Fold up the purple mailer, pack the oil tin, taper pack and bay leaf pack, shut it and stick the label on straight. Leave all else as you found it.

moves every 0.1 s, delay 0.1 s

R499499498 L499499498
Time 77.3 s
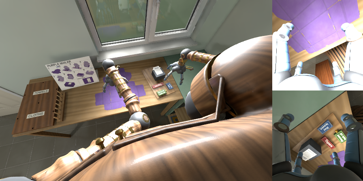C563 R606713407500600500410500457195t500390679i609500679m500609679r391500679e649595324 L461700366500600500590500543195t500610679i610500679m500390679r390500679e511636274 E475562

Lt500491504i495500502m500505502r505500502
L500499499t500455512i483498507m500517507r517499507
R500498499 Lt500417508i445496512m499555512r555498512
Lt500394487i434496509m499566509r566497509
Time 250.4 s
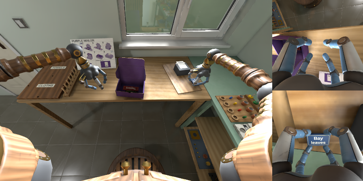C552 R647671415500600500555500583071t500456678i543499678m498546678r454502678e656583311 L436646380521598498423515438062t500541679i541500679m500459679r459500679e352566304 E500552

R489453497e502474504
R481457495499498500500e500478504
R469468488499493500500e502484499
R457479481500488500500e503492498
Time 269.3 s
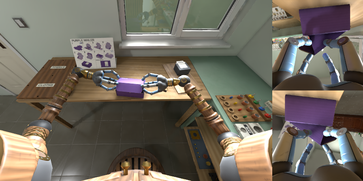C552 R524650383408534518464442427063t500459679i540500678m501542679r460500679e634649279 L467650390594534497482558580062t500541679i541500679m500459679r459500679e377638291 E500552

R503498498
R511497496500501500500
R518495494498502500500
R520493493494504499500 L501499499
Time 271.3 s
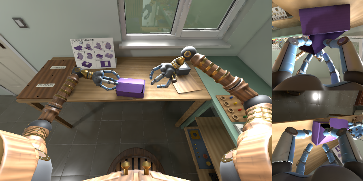C552 R543640382447584494442469575063t500459678i540500678m500541679r460500679e650598313 L467650390594534496482558580062t500541679i541500679m500459679r459500679e377638291 E500552

R476485491498505477500
R468483489503502472500e463438552
R465484489506500472500e450436553
R464488492506500477500
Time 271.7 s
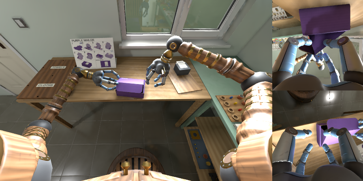C552 R533634378480598495440492580062t500459678i540500678m500541679r460500679e635572334 L467650390594534497482558580062t500541679i541500679m500459679r459500679e377638291 E500552

R464495496504500484500 Lm502502500
R462503502
R460509507500499498500e456501522
R459511508
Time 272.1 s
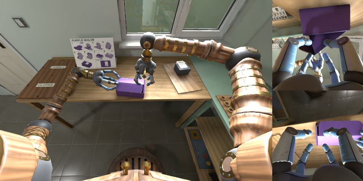C552 R517633378500600499439500579062t500459678i540500678m500541679r460500679e614565347 L467650390594534497482558580062t500541679i541500679m500459679r459500679e377638291 E500552

R461510507 Lm502503499
R471511502501500501500
R483512497 L499499499
R493512493 L491497500e497493503
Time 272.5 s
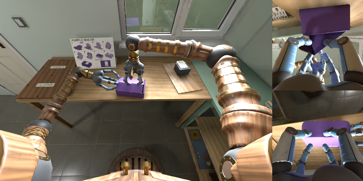C552 R503637381501600499439501579062t500459678i540500678m500541679r460500679e603567351 L467650390594534496482558580062t500541679i541500679m500459679r459500679e377638291 E500552

R498511492 L482495502499500501500e494489504
R499507495 L479495504496499502500e492488506
L483497507491496504500m499500500e491486508
Rr500501500 L490499513485490508500m498498500e489480511
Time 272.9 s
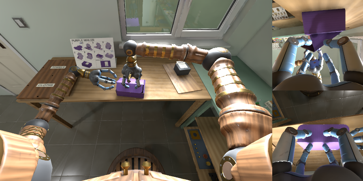C552 R500642379500600500439500579062t500459678i540500678m500541679r460500679e601571351 L459649392593535496480561576060t500541679i541500679m502461678r459500679e373633292 E500552

L496502518480486512500
R502499498 L498503520476484514500
Rr499500500 L498502521475483514500
L498502522476483514500e495463530
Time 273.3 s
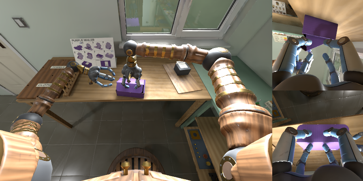C552 R500642379500600500439500579063t500459678i540500678m500541679r460501679e601571351 L456651400586551501454576546061t500541679i541500679m500459678r459500679e369621300 E500552

L498503522476483515500e499460534
L497503522475483515500e506461536
Rm501500500 L498502522475483514500e513462539
L498503523476483514500e520463541
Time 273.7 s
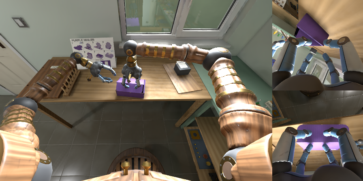C552 R500642378500600500439500579062t500459678i540500678m499541679r459501679e601571351 L454653411573569498431573501062t500541679i541500679m500459678r459500679e370604315 E500552

Rr500499500 L498503522476483515500
L498503522476484515500
L499504523476484515500
L503505522480485515500
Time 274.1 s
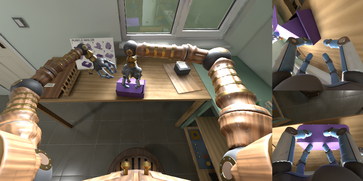C552 R500642378500600500439500579062t500459678i540500678m500541679r459500679e601571351 L452656421558580486423548458062t500541679i541500679m500459678r459500679e384591333 E500552

L508507520486487516500
L518511520496491519500e545481529
Rt500500501 L529515520504495523500e543481524
L538518521511498527500e545482522
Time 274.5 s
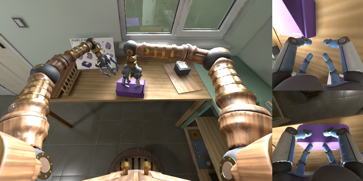C552 R500642378500600500439500579062t500459678i540500678m500541679r459500679e601571351 L456661431539590481424520438062t500541679i541500679m500459678r459500679e403582345 E500552

L544521521514500528500e552485521
Rr501499501 L544519515513500523500e552491518
R501500499 L543516507510500516500e547499513
L545514498506501508500e541505509
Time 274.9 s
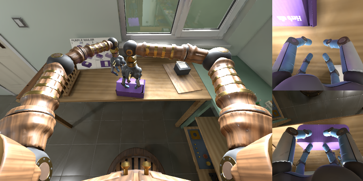C552 R500643378500600500439500579063t500459679i540500678m500541679r459500679e600571351 L473670440504600497421502438062t500541679i541500679m500459678r459500679e422577352 E500552

L549514490e536508506
L551512487
L550512487
L543510488
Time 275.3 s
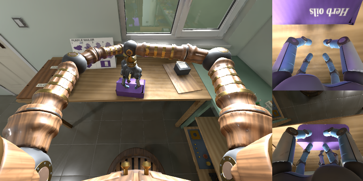C552 R500642378500600500439500579063t500459679i540500678m500541679r460500680e601570351 L495675437500600500421500439062t500541679i541500679m500459678r459500679e436580354 E500552

Rr500500499 L533507488
Rr499500499 L519503485e510502501
L507501484
L501499490
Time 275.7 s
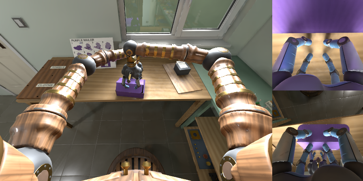C552 R500642378500600500439500579063t500459679i540500678m500541679r460500679e600570351 L507678431500600500421500439062t500541679i541500679m500459678r459500679e439580354 E500552

hold
hold
hold
hold
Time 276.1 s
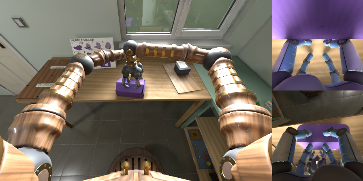C552 R500642378500600500439500579063t500459679i540500678m500541679r459500678e600570351 L507678430500600500421500439062t500541679i541500679m500459678r459500679e439580354 E500552

Rm499500500
R499500499
hold
hold
R499500499501500500500
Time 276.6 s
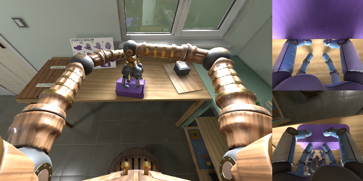C552 R500642378500600500439500579063t500459679i540500678m500541679r459500678e600570351 L507678430500600500421500439062t500541679i541500679m500459678r459500679e439580354 E500552

R500499500506500499500r501500501
R500497502512500498500e502488500
R500498502520500498500
R500501500525500497500
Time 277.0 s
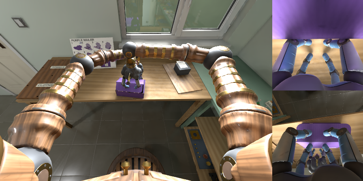C552 R500642380502599513439491579063t500459679i540500678m499541679r459500679e601566351 L507679430500600500421500439062t500541679i541500679m500459678r459500679e439580354 E500552

R500503500524500497500
R500505502519500497500
R501507506511500498500e493500502
R501510509505501499500e497503502
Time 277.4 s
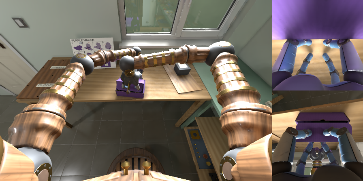C552 R500644382506590544438469572063t500459679i541499678m499541679r460500679e598564352 L507679430500600500421500439061t500540679i541500679m500459678r459500679e439581355 E500552

R501513506505501500500i499502501e498506501
R500515499507500499500 Li500499500
R500517495509500498500
R499518492510500499500i498503500
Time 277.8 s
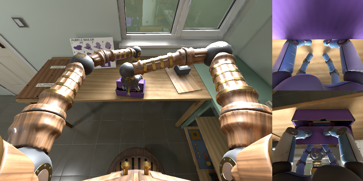C552 R500648383507585551438463569063t500459679i542499679m499541679r460500679e596566352 L507678430500600500421500439061t500540679i541500679m500459678r459500679e439580354 E500552

R499517492507500499500r500500499
R499515494503501499500r500499499 Lt500501500
R500509497m501499500
R500503499i497504499 Lt500502501i500501500
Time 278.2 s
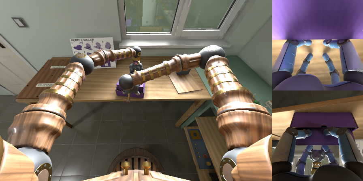C552 R500655381508581559437458566063t500459679i542499680m499542679r458501679e593570353 L507678430500600500420500439061t500540679i541499679m500459678r459500679e439580354 E500552

Rm502499500r501498500
Ri496504499
R500500499499500500500i496504498
R500500497495500501500t500501499i495504498m503498500r502497500e504497499
R500501495490500502500i495504498
R499502492483500502500
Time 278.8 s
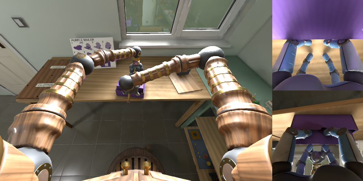C552 R500656380507583555437461567063t500460679i542500679m499542679r458501679e595570352 L507679430500600500421500439063t500542679i541500679m500459678r459500679e439580354 E500552

R499503489477501503500
R499507490476501503500i500499500 Lt500500499
R499511492477500503500i502497500m502498499e506515497 Lt500499499
R499510494481500503500t500499501i503497501r501500500e505515497
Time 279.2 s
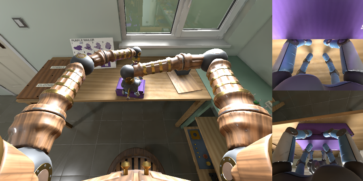C552 R499659375504597525439483577062t500460678i538502678m501541679r460498679e599575351 L507679430500600500421500439062t500541679i541500679m500459678r459500679e439581354 E500552

R498507495487500503500r500501500e502512498
R499504497493500501500m499500500r499501500
Rr499501500
Rm498501500
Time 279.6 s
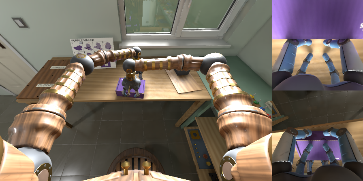C552 R499662374501600508439494579061t500459679i541500679m502540678r460500679e599577350 L507679430500600500421500439062t500541679i541500679m500459678r459500679e439581354 E500552

Rm498501501
Rr500501500
Rm498501501
R500500499m498502501 L500498500
R501493497 L500491504t500500501
R502483496499500500500m498502501 L500483508
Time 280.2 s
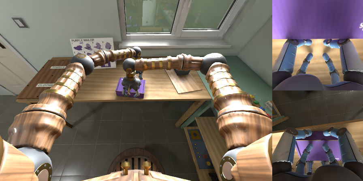C552 R499662373501600508439494579062t500459679i541500679m500540679r459500679e600577350 L507678430500600500421500439062t500541679i541500679m500459678r459500679e440580354 E500552

R506476495499501501500m500501500 L499470507
R513474495498502501500m501500499 L497460504
R527478496496505501500r500499500e526491491 L494454502t500500499e498477503
R540483498495509502500m501499500e538495485 L492455500500501500500e494476501
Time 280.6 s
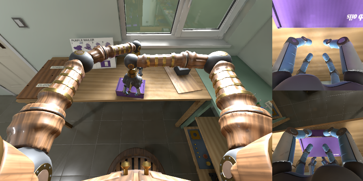C552 R503651371500600506441495581063t500459679i541500679m500541679r459501679e608572348 L506664433500600500421501439062t500541679i541500679m500459678r459500679e438572355 E500552

R551485500494511503500e548499478 L484463495502504498500e475481499
R556486500493512503500e550501474 L475473489504507495500e455484495
R553486500493511503500e546501473 L464481485506510493500e439484488
R548487500494510503500e538502474 L457486481508512492500
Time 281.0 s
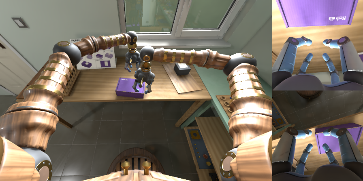C552 R526645371495600497456501590062t500459679i541500679m500541679r459500679e629572336 L498649431505600506416507446062t500541678i541500679m500459678r459500679e417562352 E500552

R546488499494510502500e533501475 L453488479508513491500
R545488499494510502500e530500475 L452488478508514490500
R546488500494510502500e529499474 L452488478508514490500
R549488500494511502500e527500473 L451488477508514490500
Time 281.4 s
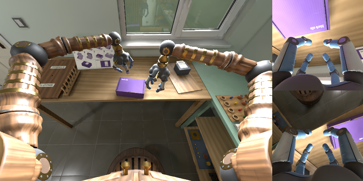C552 R547640371489599490470507595062t500459679i541500679m500541679r459500679e646572324 L478644423520597517409525466062t500541678i541500679m500459678r459500679e385561337 E500552

R550487500494511502500e526500472 L450487477509515490500
R552487499494511503500e525498471 L447486477509516489500
R554487499494511503500 L445486476509516489500
R555485500493511503500 L444486475510516489500e457535442
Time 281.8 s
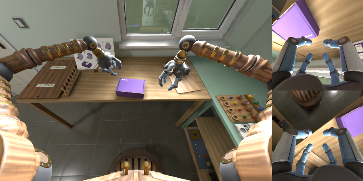C552 R570633371482597483486514598062t500459679i541500679m500541679r459500679e659571309 L456637413539589523409542492062t500541678i541500679m500459678r459500679e359569313 E500552

R554485500493511503500 L443486474511517488500e464536440
R545489499494510502500 L443487475510517488500
R532493499496507501500 L446488477509516489500
R517496500498503500500 L457490482508513491500e492529469
